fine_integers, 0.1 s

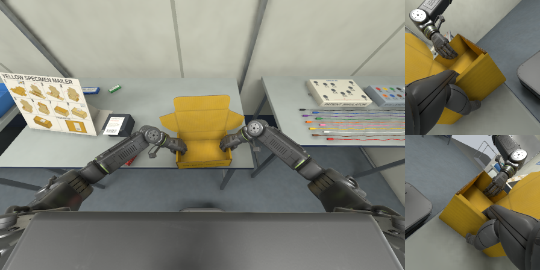R 436 -129 811, 0 0 -100, -3 100 0, 10, tips 13 33 102, 15 55 105, 4 56 105, -11 57 101, -23 58 91. L 423 120 799, 1 1 -100, -7 100 1, 10, tips 13 -29 104, 17 -51 105, 3 -51 103, -11 -52 101, -24 -50 92. Base. Head 0 57. Camera 122 0 1450, 54 0 -84, 0 -100 0
43578,-12925,81125,521,-31383,35,1012,1270,3314,10201,1492,5542,10480,393,5629,10477,-1068,5732,10118,-2256,5781,9148,42266,12027,79869,-1028,31342,92,981,1282,-2889,10396,1716,-5114,10459,349,-5146,10346,-1063,-5216,10087,-2385,-5045,9213,0,0,0,49,10031

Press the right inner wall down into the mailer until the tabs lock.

43603,-12818,81746,518,-31404,41,4019,1270,1014,10301,1591,7042,10480,393,6829,10477,-1068,7032,10218,-2256,7081,9148,42175,12030,80490,-1060,31431,50,3534,1282,-1289,10396,1716,-6514,10459,349,-6646,10446,-1063,-6616,10187,-2385,-6445,9212,2,1,0,47,10030
